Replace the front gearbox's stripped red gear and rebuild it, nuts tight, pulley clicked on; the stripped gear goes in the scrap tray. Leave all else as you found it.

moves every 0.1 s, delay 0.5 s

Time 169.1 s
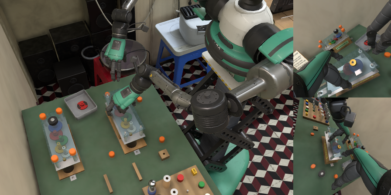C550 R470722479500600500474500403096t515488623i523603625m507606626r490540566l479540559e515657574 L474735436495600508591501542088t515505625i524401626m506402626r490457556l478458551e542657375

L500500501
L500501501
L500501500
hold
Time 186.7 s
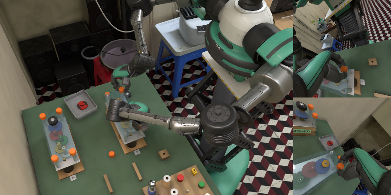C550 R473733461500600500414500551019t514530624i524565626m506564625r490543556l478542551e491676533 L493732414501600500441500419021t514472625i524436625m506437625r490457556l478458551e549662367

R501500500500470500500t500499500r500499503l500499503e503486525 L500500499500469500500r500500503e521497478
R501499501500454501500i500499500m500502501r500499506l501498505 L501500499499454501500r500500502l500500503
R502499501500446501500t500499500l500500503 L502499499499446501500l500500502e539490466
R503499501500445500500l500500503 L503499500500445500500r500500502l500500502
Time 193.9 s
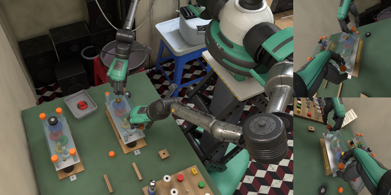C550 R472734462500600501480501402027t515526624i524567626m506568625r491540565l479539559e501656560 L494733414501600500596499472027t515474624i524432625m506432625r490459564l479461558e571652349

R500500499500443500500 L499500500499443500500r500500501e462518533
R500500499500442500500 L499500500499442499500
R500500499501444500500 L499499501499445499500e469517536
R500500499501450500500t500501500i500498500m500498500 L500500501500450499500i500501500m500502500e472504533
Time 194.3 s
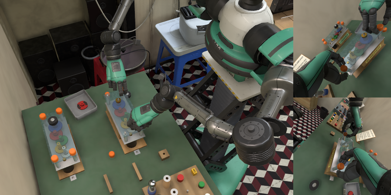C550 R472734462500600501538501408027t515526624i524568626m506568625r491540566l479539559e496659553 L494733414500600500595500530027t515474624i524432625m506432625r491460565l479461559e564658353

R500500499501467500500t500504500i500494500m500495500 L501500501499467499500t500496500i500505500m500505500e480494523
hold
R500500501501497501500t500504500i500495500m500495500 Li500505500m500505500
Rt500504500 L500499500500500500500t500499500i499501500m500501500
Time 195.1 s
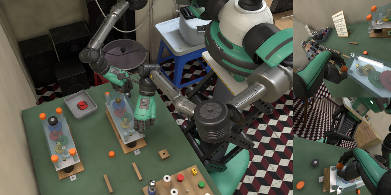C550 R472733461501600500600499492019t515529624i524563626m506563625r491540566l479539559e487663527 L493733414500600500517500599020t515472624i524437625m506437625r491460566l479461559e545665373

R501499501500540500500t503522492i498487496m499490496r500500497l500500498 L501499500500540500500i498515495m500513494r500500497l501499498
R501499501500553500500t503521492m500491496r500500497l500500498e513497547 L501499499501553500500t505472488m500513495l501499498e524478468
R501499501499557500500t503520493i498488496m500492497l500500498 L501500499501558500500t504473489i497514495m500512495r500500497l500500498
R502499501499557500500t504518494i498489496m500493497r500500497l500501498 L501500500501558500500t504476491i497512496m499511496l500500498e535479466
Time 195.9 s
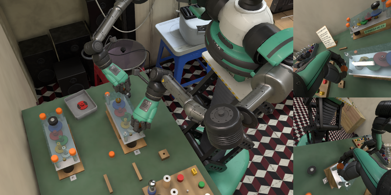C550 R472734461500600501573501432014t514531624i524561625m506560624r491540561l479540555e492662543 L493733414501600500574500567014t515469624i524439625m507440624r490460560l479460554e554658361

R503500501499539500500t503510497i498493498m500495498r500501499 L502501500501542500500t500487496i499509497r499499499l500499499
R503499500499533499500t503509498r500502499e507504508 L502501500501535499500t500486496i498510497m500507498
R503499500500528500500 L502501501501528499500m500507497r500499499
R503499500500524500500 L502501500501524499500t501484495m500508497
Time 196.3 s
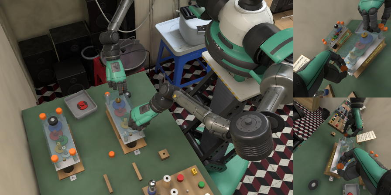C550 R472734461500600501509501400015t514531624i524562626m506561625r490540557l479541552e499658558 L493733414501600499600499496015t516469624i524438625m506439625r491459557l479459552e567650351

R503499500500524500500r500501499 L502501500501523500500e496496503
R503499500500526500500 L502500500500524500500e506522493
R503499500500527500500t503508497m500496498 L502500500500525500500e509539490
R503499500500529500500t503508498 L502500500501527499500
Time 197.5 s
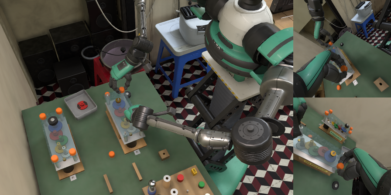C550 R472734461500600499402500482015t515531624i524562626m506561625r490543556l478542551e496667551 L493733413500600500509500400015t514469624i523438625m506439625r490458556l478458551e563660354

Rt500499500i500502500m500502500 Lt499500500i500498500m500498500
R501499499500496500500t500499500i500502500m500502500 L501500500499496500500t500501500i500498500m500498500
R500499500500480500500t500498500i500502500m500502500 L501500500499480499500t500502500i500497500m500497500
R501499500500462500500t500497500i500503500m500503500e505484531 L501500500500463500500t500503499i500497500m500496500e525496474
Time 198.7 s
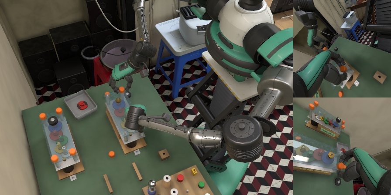C550 R473734461500600501405500470025t514527624i524568625m506567625r490542557l478541552e497664552 L494733413501600499522499402026t515473624i523433625m506433625r490458557l478458552e565658353

R500500501500476500500r500500502l500500502 L501501500500476500500
R499499500500474500500r500500502 L501500500500474500500r500501502l501500501
R499501500500471500500r500500502 L500500500500470500500
R499500500500468500500r500500502l500500501 L499500499500467500500r500500501
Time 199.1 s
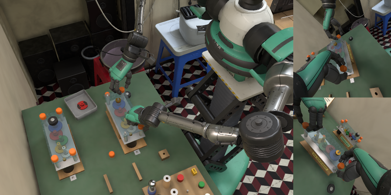C550 R473733461500600501432500427026t515526624i524568625m506568625r490541562l479540557e502660561 L494733413500600499567499426026t515474624i523432625m506432625r490458559l478459553e568646351

R499499500500467500500 L498500499499466500500l500501501e498520499
R499500500500464500500 L498500500499463501500i500498500
R499500500500461500500 L499500500499461501500
R500500499500457500500 L499500501500458500500e479514513
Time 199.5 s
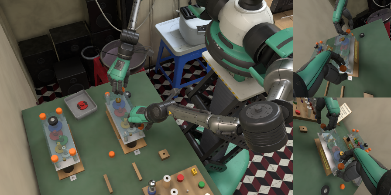C550 R473734462500600500464500407026t515526624i524568625m506568625r490540565l478540558e502657561 L494733414501600500589499455027t515474624i523433625m506432625r490460562l478459555e568643351

R500499499500451500500 L499500501500451500500l501500501
R500500499500445500500 L499500500499445500500i500501500r500500502e463516530
R500500499500442500500 L500500500499442499500l501501502
R499500499500442500500 L499499501499443499500r500500502l500501502e467519535
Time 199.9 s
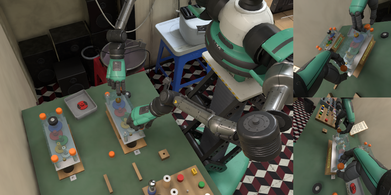C550 R472734462500600501513501401026t515526624i524568625m506568625r490540566l478539559e498657557 L494733414500600500600500505027t515474624i523431625m506432625r490459562l478460556e566652351

R500500499501446500500 L500500501499446499500r500500502
R500500499501456500500t500502500i500496500m501497500 L500500501499456499500t500498501i500503501m500503501r500500502l500500502e479511528
R500500500501475501500t500504500i500495500m501496500 L501500501500475499500t500497501i500504501m500504501
R500500501501492501500i500495500m500496500 L500499501500492500500t500496500i500505500m500504500
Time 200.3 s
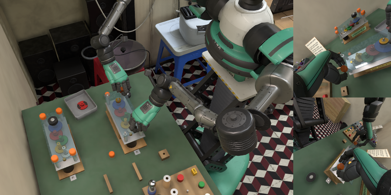C550 R472734461500600500577500436026t515526624i524568625m506568625r490540566l478539559e491661542 L493733414500600500570500571027t515474624i523432625m506432625r490460563l479460557e553658362

Rt500503500i500496500m500496500 L501500501500500500500t500496499i500503499
R500500500500508500500t500499500i500499500m500499500 L501500500500508500500t502485495i499509497m500507497r500500499l500500499
R500500500500528500500t501512497i499494498m500495498r500500499l501500499e505496524 L500500500500528500500t502478492i499512496m499511495r500500497l501500497
R501500501500547500500t502523492i498489496m499490495r500500497l501500497 L501500500500547500500t502478492i498512496e518479474
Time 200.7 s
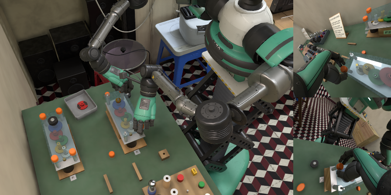C550 R472733461501600499600499491022t515528624i524565625m507565625r490540566l478539559e487663528 L493733414500600500517500599023t515473625i523434626m506434626r490460566l479461559e545663373

R501500501500556500500t503529488i497485494m499487493 L501499499500556500500t502478492r500500497l501499497
R501499501499557500500m499487494r500500497 L501500499501558500500t503475491i498512496m500510496r500500497e533478465
R501499500499556500500t505527489i497485495r500500497l500500498 L502500499501557500500t503473489i498514495m500511495l500500498
R501499499499553500500t508525490i496487495m500485494l500500498 L502500499501556500500r500500497l500500498
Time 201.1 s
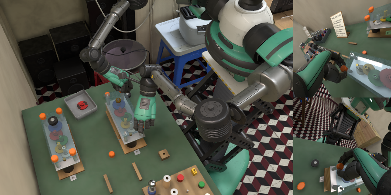C550 R472734461500600500597500476017t515530624i524562625m507563625r490540566l479539559e488662531 L493733414500600500532500595015t515469624i524438625m506438624r490460565l479461558e546662370

R499499498499549500500t511523491i496490496m501487495r500500497l500501498e517488529 L501500499500553500500t502477491i498514495m500511495l500500498e531483478
R498498498499546501500t514520493i496494497m501487496r500500497l501501498 L501500499501549500500t501480493i498512496m500510496r500499497l500499498
R500499500500541500500t511517494i498495498m500489496l500501498 L501500500501544499500t501482493i498511496m500509496l500499498
R502499500499537500500t506516495m500490497r500501498l500501498 L502501500501539499500t501483494i498510497m500508497r499499498e501473502
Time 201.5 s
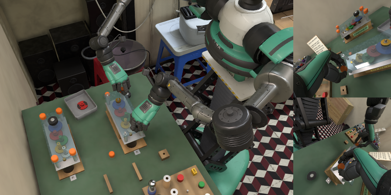C550 R472734462500600501551501414013t509533623i526559624m505564624r490540562l479540556e495660550 L494733414500600500590500543014t515467624i524438625m506438624r490460561l479460555e558653357

R502499500500530500500t502515495l500501498e506505507 L502501500501532499500t501485495r499499498l500499499
R502499500500525500500t501514496r499501499 L502501499500525499500i498509497m500508497l500499499e490474511
R502499500500523499500r499501499 L502501499500521500500t501486495i498510497r500499499e493489507
R502499500500524500500t501513496m500491496l500500499 L501501500500521500500r500499499e501509497
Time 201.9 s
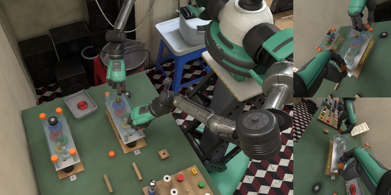C550 R472734462500600501489501401014t517533623i524560625m506563625r491540559l479541553e500656560 L494733414500600500597500474014t515467623i524438625m506438625r490459558l479459552e568646351

R502499500501526500500i498492498r500501499 L501500500500523500500t501485495e509532489
R502499500501527500500t501512496m500491496r500501499 L501500500501525499500t502483494e509544489
R501499500500531499500r500501499 L502500499501529499500t502481494i498510497
R501500500500540499500 L502500500501537499500
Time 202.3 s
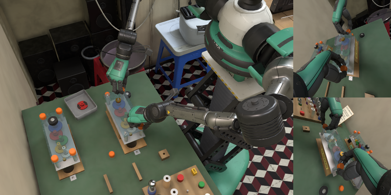C550 R472734461500600500452500412014t517532624i524561625m506563625r490541557l479542551e502658562 L493733414500600500579500439015t515467624i524438625m506438625r490458556l478458551e565636354

R501500500501548499500 L501500500500545500500t502482494m500509496
R501500500501554500500t501511497i498493498m500492497e479517458 L501500500501552500500e472521520
R501500500501557500500e478515450 L500500500501555500500t502484495m500508497
R500500500501558499500 L500500501500557500500
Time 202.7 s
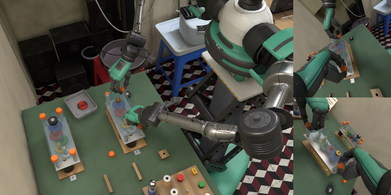C550 R472734461500600499423500437014t516532624i524561625m506563625r490542556l478542551e501661559 L493733413500600500553500415015t515468624i524438625m506438625r490457556l478458551e568650350

R500500501502553499500t501509498i499496499m500495498e487515452 L500499501500552500500t501489497i499507498m500505498
R501499501502533499500t501503499i500499499m500499499 L500499501500531499500t500496499i500502499m500501499
Rt501500500i500501500m500501500 L500499501499511500500t499500500i500499500m500499500
Rt501499500i500502500m500502500 Lt499501500i500498500m500498500
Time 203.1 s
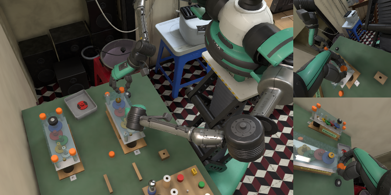C550 R472734461500600498400500505015t516532624i524560625m506563625r490543556l478542550e493667545 L493733413500600500486500401015t514468624i523438625m506438625r490457556l478458551e558659358

Rt501499500i500503500m500502500 Lt499501500i500498500m500498500
Rt500498500i500503500m500502500 Lt499501499i500498500m500497500
Rt500497500i500504500m500503500 L500500500t499502499i500497500m500496500
Lt499502499m500498500
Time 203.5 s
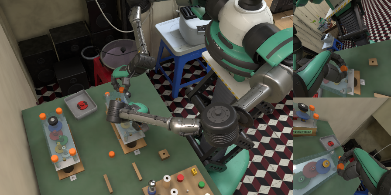C550 R472734461500600499414500551017t516530624i524561625m506564625r490543556l478542550e490671532 L493733414500600500442501419017t515469624i524437625m506437625r490457556l478458551e549661367

Rt499498500i500503500r500500503l501498502 Lm500499500
R501500500500491500500i499502500r500499504l500498505 L501500499500491500500t500501500i500499500r500502503l500501501
R501500500500478500500t499499500r500498507l500499504 L501500499500478500500t501501501i500499500m500499500r500502506l501502505e514497484
R501500500500463500500r500499504l500499506 L501500499500463500500r500501505l500502504
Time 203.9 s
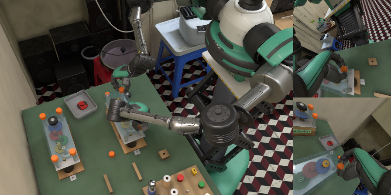C550 R472733461500600500414500551022t516528624i525565625m506566625r490543556l478542550e490671532 L493733414500600500442500419023t514472624i524434625m506434625r490457556l478458551e549661367

R501500501500451500500r500501503 L501499500500451500500r500500503e533492469
R502500501500444501500r500500502l501499502 L502500500500444500500r500500502l500500502
R502500501500442501500l501500501e521480547 L501500500500442500500r500500502e534479474
R501499501499450500500 L501500500500450500500r500500502e523471484
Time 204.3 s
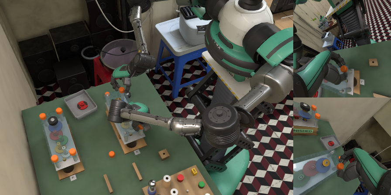C550 R472734461500600500408500539026t515526624i524568625m506568625r490541560l478540554e490670535 L493733414500600500454500411026t514474624i524433625m506433625r490459559l478459553e551661364

R499499500499463500500r500499501 L499500499500463501500m500500501r500500502l501500502
R498500500499473500500 L496500498500472501500i498500500r500500502
R498501500500476499500 L495500497499475501500m501500501
R499501499500476499500e503490506 L494500495499475501500l500500501
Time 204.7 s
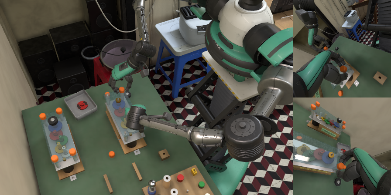C550 R473734461500600501406500466027t515526624i523568625m506568625r490541564l479539558e497663553 L494733414501600499526499403027t515474624i525432626m506432624r490459563l478460556e565656352

R499501499500476500500 L494501494499475501500e497482505
R499501499500476500500m501499500 L499502499500475499500e502498499
R500500500500475500500r500500501 L500501499499475500500m499500500
R500500500500475500500 L500501499499474500500
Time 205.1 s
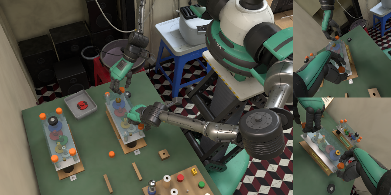C550 R473733462500600501431500428027t515526624i524568625m506568625r490540565l479539559e501659560 L495733415501600500565499424026t515474624i525435625m506431625r490459565l479460558e568645351

R500500501500475500500 L500501500499473500500
R499500501500471500500 L499501499499470500500i501499500
R498500500500466500500m499501500 L499500499499466500500e492517504
R499500499500463500500e491513486 L499500500500463500500
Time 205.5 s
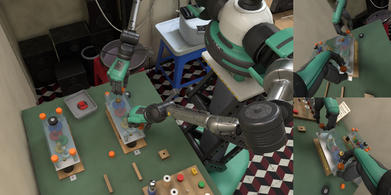C550 R472734461500600500460501408027t515526624i523568625m507568625r490540565l479539559e501655561 L494733414500600500587500451027t515474624i523432625m507432625r490459565l478460559e568642351

R500500499500455500500 L499500501500456500500e476514515
R500500500500447500500 L500500501499448500500r500500501
R499500500500443500500 L499500500499443500500e462517531
R499500499500443500500 L499500500499442500500
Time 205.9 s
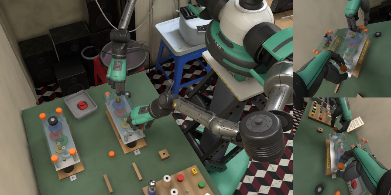C550 R472734462500600501500501400027t515526624i524568625m507568625r490540566l479539559e499655558 L494733414501600500600499491027t515474624i524432625m506432625r490459565l478460559e568650351

R500500499500450500500l500500501 L500500501499450499500l500501501
R500500499501460500500t500502500i500498500m500498500 L501500501499460499500t500498500i500502500m500502500e478515527
R500500500501476501500t500505500i500495500m501495500 L501500501499477499500t500495500i500505500m500505500
R500500500i500495500
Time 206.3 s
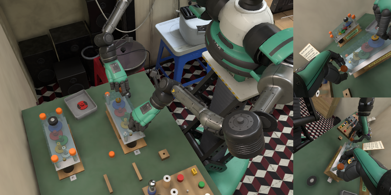C550 R472734461500600500564500424027t515526624i523568625m506568625r490540566l479539559e493661547 L494733414500600501582500557027t515474624i524432625m506432625r490459566l478460559e557657359

R500500501500500501500t500504500i500495500m500495500 Lt500496500i500505500m500505500
R501500500500503500500t500503499i500499499m500499499 L501500500500502500500t501491497i499504498m500504498r500500499l501499499
R501500500500513500500t501514496i499494498m499495498r500500498l500501498 L500500500500507500500t502479492i498510496m500509495r500500497l501499497
R500500500500526500500t503526490i498489496m499490495r500500497l501500497 L500500500500512500500t503472488i497513495m500511494
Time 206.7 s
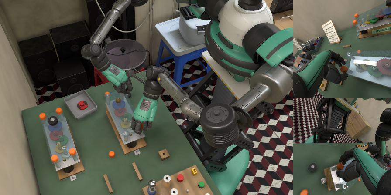C550 R472734461501600500596499470023t515528624i524566625m506566625r490540566l479539560e488663533 L493733414500600500538500593023t515472624i524434625m506434625r490459566l478461560e548663369

R501500501500540500500t504530487i498487495m499487494r500500497l501500497 L501499500500518500500t503472488i498514495m500511495r500500497l501500497
R502499501500550499500i498487495r500500497l501500497e516494542 L501499499500523500500t503471488i498515495m499512495r500500497
R502499501500553499500t505529488i498486495m500487494r500500497 L500499499500525500500t503471487m499512494l500500498
R502499500499552500500t506528489i498487496r500500497l500500498 L500499499500526500500t502473488i497514495r500500497l500500498e514487484
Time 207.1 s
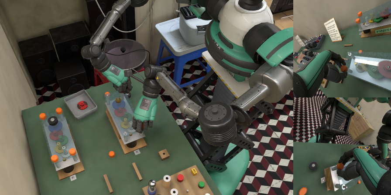C550 R472734461500600500593500465018t515530624i524562625m506562625r490540565l479539559e488663534 L493733414500600500541500591016t515468624i524437625m506439624r490459565l479461558e548663368

R502499500499548500500t507526490i498488496r500500497l500500498 L501499499500526500500t501475490i498513496m500510496l500500498
R502499500500544500500t508524491i498491497m499488495l500500498 L500499499500525500500t501477491i498512496m501509496r500499497l500499498
R501499500500540500500t509520493i498493497m499490496r500501498l500501498 L500499499501524500500t500479491i498512496m501508496l500499498
R501499500500537500500t510517495i498494498r500501498 L500499499501524500500t499481493i498510497m500507497r500499498l500499498
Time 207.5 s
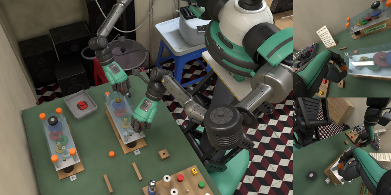C550 R472734461500600501553501415014t512532623i524561624m506562624r490540561l479539555e494661550 L494733414500600500566500575014t516467623i524437625m505439624r490459561l479461555e552660363

R501499500499532501500t511515495i498495498m500491496l500501499 L500499500501521500500t498483494i498509497m500506497r500499498e514492489
R501498500499526501500t512515496r499501499l500501499 L500499500500517500500t498484494m500505498l500499499
R501498500500516501500 L500499500500510500500t498483494r499499499
R500498500500507500500t513517495i499494498m500488496r499501499l500501499e499497499 Lt497482493i499510496m500506497r499499499
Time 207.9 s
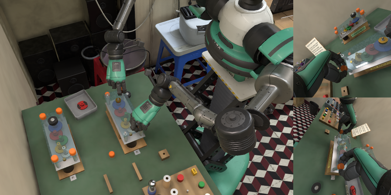C550 R472734461501600501492501400014t510533623i524560624m505563624r491540558l479540553e500658560 L494733414500600499588500547014t517467623i524437625m506439624r490459558l479460553e558656357

Rt513517494m500488495r500501499 L501499500500501500500t497480492i499512496m500507497
Rt513517494r500502499 Lt497478491i498512496m500508496
Rt512516495i498494498 L500499500500501500500t498476490i498513496m500509496
L500499500500513500500t498475490i497514496m500511496
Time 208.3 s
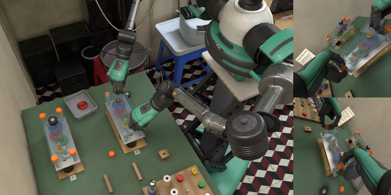C550 R473734461500600500457500409014t509533623i524560624m506564625r490541557l478541552e502659562 L494733414500600500597500525015t517467623i523436625m505439624r490458556l478459551e563654354

L501499500501529500500e516489490
L501500499501540499500t498476491i498513496m501510496
Rt513516495 L502500500500543499500t497479492i499512496m501508496
L502501500500539499500t496482494i499510497m501506497
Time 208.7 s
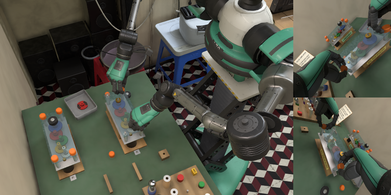C550 R472734461501600500456500410014t512533623i524560625m506563625r490543556l478542551e502658562 L494733414500600499597500524014t516467623i524437625m505439624r490457556l478458551e563654354

L502501501501534500500t495483494e499481502
L502500501501522500500t494485495i498509498m501505498e498489502
R501498500500501501500 L502500501500510500500t493486495i499508498
Lt491487495i499510497m501504498
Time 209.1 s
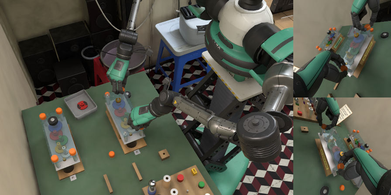C550 R472734461500600500456500410014t512532624i524560625m506563625r490543556l478542551e502657562 L493733413500600499597499475014t517467624i524437625m505440625r490457556l478458551e569648350

Li499509497
L502500502500501499500t490488495m501503498
L503501502500509499500
L502500502500519499500t490485494i499510497m501504498e499502500
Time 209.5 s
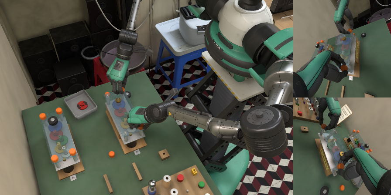C550 R472734461500600500456500410014t512532624i524560625m506563625r490543556l478542551e502658562 L493733413500600500584500446014t519467624i524436626m506440625r490457556l478458551e569644350

L502500502500526499500t490482493i498512496m500506497e502521497
L502500502500531500500t489480492i498513496m500507497e505538495
L503500502501534500500e503540498
L503499502501538500500i499513496
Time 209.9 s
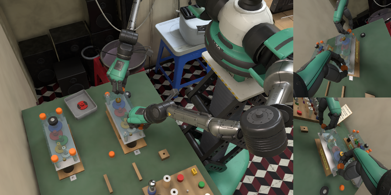C550 R472734461500600500456500410014t512532624i524560625m506563625r490543556l478542551e502658562 L493733413500600500582500443014t519467624i524436625m506440624r490457556l478458551e568643351

L503499502500540499500t488480492
L503499503500530499500
Lt487482493i498513496m501505498
L504499502500505500500t487483493i498512496m502503498
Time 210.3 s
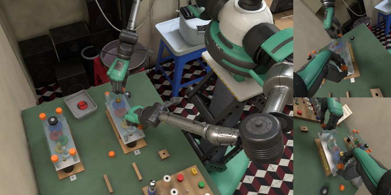C550 R472734461500600500456500410014t512532624i524560625m506563625r490543556l478542551e502658562 L493733413500600500554500416014t520467624i523436625m505440624r490457556l478458551e569654350

Lt487484494i499511497m502502499
Lt487486494m502501499
R501499500500501500500 Lt487487495i499510497
R502499500500510500500 Li499509497m501500499
